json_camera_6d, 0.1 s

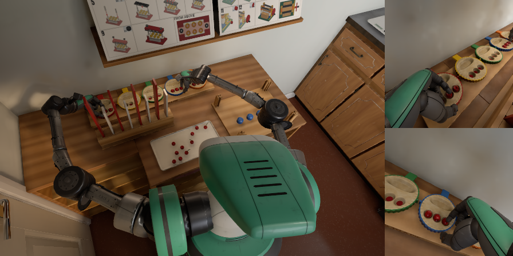R -48 -209 1121, -23 53 81, -34 -83 45, 14, tips 15 27 124, 15 67 126, 6 45 72, -10 40 66, -22 40 58. L -419 -76 1003, 49 49 72, 4 81 -58, 14, tips 15 -27 124, 15 -67 126, 6 -45 73, -10 -40 65, -21 -39 59. Base. Camera 923, 9 -50 -86
{"right": {"position": [-0.048, -0.209, 1.121], "rotation": [-0.915, 0.171, -0.366, -0.335, -0.827, 0.451], "gripper": 0.014, "thumb": [0.015, 0.027, 0.124], "index": [0.015, 0.067, 0.126], "middle": [0.006, 0.045, 0.072], "ring": [-0.010, 0.040, 0.066], "little": [-0.022, 0.040, 0.058]}, "left": {"position": [-0.419, -0.076, 1.003], "rotation": [0.871, -0.317, -0.375, 0.043, 0.810, -0.585], "gripper": 0.014, "thumb": [0.015, -0.027, 0.124], "index": [0.015, -0.067, 0.126], "middle": [0.006, -0.045, 0.073], "ring": [-0.010, -0.040, 0.065], "little": [-0.021, -0.039, 0.059]}, "base": [0.000, 0.000, 0.000]}

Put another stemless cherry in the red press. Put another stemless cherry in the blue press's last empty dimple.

{"right": {"position": [-0.049, -0.214, 1.111], "rotation": [-0.915, 0.172, -0.366, -0.336, -0.827, 0.451], "gripper": 0.014, "thumb": [0.015, 0.027, 0.124], "index": [0.015, 0.067, 0.126], "middle": [0.006, 0.044, 0.073], "ring": [-0.010, 0.040, 0.065], "little": [-0.021, 0.039, 0.059]}, "left": {"position": [-0.427, -0.077, 0.979], "rotation": [0.868, -0.315, -0.384, 0.034, 0.809, -0.587], "gripper": 0.014, "thumb": [0.015, -0.026, 0.124], "index": [0.015, -0.067, 0.126], "middle": [0.006, -0.044, 0.074], "ring": [-0.010, -0.040, 0.065], "little": [-0.021, -0.039, 0.059]}, "base": [0.000, 0.000, 0.000]}
